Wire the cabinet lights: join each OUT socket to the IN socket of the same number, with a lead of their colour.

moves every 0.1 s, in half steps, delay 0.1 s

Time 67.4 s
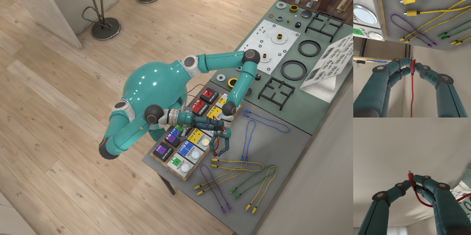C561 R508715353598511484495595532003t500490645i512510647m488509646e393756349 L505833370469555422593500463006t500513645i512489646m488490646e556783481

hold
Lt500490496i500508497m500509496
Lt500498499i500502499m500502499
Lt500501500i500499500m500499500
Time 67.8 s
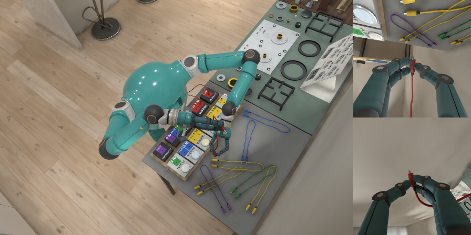C561 R508715353598511484495595532003t500490645i512510647m488509646e393756349 L505833370469555422593500463007t500513645i512489646m488490646e556783481

L500498500t500502500i500497500m500498500
Lt500503500i500496500m500497500
Lt500505500i500494500m500494500
Lt500511500i500488500m500487500
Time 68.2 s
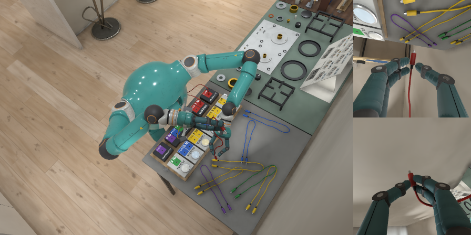C561 R508715353598511484495595532003t500490645i512510647m488509646e393756349 L505833370469555422593500463012t500516645i512486646m488488646e556783481

hold
hold
Lt500503500m500496500
hold
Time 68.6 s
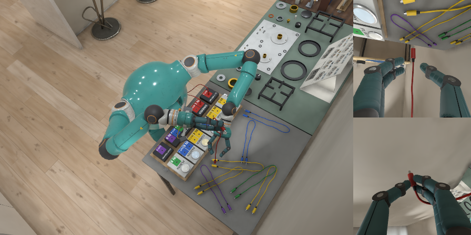C561 R508715353598511484495595532003t500490645i512510647m488509646e393756349 L505833370469555422593500463033t500526645i512475646m488476646e556783481

hold
L501504504
L504516513
L509526520
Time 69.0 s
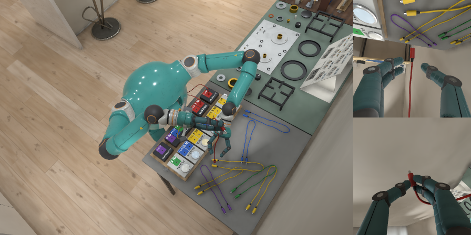C561 R508715353598511484495595532003t500490645i512510647m488509646e393756349 L505833371469555422593500463036t500527645i512474646m488474646e557784482

L509530522
L507526521
L504514511
hold
